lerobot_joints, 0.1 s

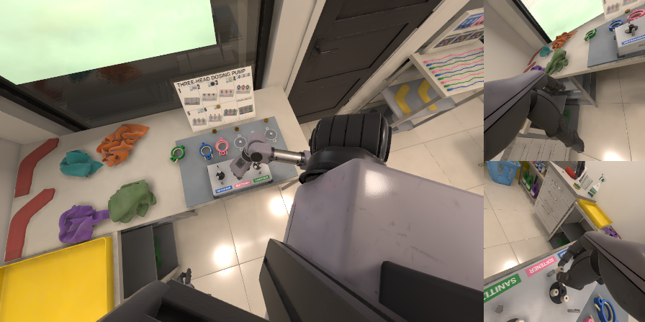R joints -32 18 127 46 -73 -58, 241 -229 940, 0 0 -100, 43 91 0, 0, tips 14 36 124, 21 59 126, 5 43 65, -12 41 58, -27 39 53. L joints -39 2 143 13 -69 -19, 251 240 1022, 0 0 -100, -94 34 0, 96, tips 15 12 123, 26 -105 124, 5 -106 125, -16 -106 122, -40 -102 103. Torso joints 647. Base. Camera 177 -49 1732, 10 -30 -95, -94 -33 0
{"right_j1.pos": -32.1, "right_j2.pos": 17.6, "right_j3.pos": 127.2, "right_j4.pos": 45.6, "right_j5.pos": -72.5, "right_j6.pos": -58.2, "right_grip.pos": 0, "right_thumb_x.pos": 14.5, "right_thumb_y.pos": 35.9, "right_thumb_z.pos": 124.2, "right_index_x.pos": 21.5, "right_index_y.pos": 59.0, "right_index_z.pos": 125.5, "right_middle_x.pos": 5.0, "right_middle_y.pos": 43.3, "right_middle_z.pos": 64.6, "right_ring_x.pos": -11.6, "right_ring_y.pos": 41.2, "right_ring_z.pos": 57.6, "right_little_x.pos": -27.4, "right_little_y.pos": 38.6, "right_little_z.pos": 52.6, "left_j1.pos": -39.4, "left_j2.pos": 2.4, "left_j3.pos": 143.3, "left_j4.pos": 13.2, "left_j5.pos": -68.7, "left_j6.pos": -18.9, "left_grip.pos": 100, "left_thumb_x.pos": 15.0, "left_thumb_y.pos": 12.0, "left_thumb_z.pos": 123.1, "left_index_x.pos": 25.9, "left_index_y.pos": -105.4, "left_index_z.pos": 124.4, "left_middle_x.pos": 5.0, "left_middle_y.pos": -106.2, "left_middle_z.pos": 125.3, "left_ring_x.pos": -16.1, "left_ring_y.pos": -106.3, "left_ring_z.pos": 121.7, "left_little_x.pos": -39.7, "left_little_y.pos": -102.0, "left_little_z.pos": 103.2, "t1.pos": 647.5, "forward.pos": 0.0, "left.pos": 0.0, "turn_left.pos": 0.0}

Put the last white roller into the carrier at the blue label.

{"right_j1.pos": -32.2, "right_j2.pos": 17.6, "right_j3.pos": 127.2, "right_j4.pos": 45.6, "right_j5.pos": -72.5, "right_j6.pos": -58.2, "right_grip.pos": 1, "right_thumb_x.pos": 15.7, "right_thumb_y.pos": 41.9, "right_thumb_z.pos": 122.7, "right_index_x.pos": 20.6, "right_index_y.pos": 52.9, "right_index_z.pos": 123.6, "right_middle_x.pos": 5.0, "right_middle_y.pos": 43.4, "right_middle_z.pos": 64.5, "right_ring_x.pos": -11.4, "right_ring_y.pos": 40.8, "right_ring_z.pos": 58.0, "right_little_x.pos": -27.1, "right_little_y.pos": 38.2, "right_little_z.pos": 53.2, "left_j1.pos": -39.6, "left_j2.pos": 2.4, "left_j3.pos": 143.3, "left_j4.pos": 13.2, "left_j5.pos": -68.7, "left_j6.pos": -18.8, "left_grip.pos": 100, "left_thumb_x.pos": 15.0, "left_thumb_y.pos": 11.9, "left_thumb_z.pos": 123.1, "left_index_x.pos": 25.9, "left_index_y.pos": -105.4, "left_index_z.pos": 124.4, "left_middle_x.pos": 5.0, "left_middle_y.pos": -106.2, "left_middle_z.pos": 125.3, "left_ring_x.pos": -16.1, "left_ring_y.pos": -106.3, "left_ring_z.pos": 121.7, "left_little_x.pos": -39.7, "left_little_y.pos": -102.0, "left_little_z.pos": 103.2, "t1.pos": 647.5, "forward.pos": 47.2, "left.pos": 13.4, "turn_left.pos": 0.0}
